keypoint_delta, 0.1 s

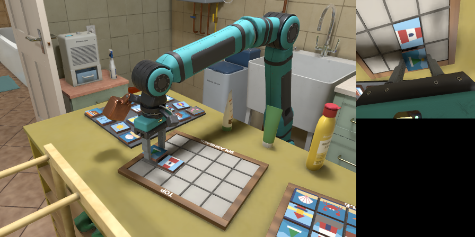R -66 468 679, 0 100 0, -58 0 -81, 54. Camera 507, 0 47 88, 100 -1 0

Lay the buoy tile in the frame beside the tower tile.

R500503501494501493504501506
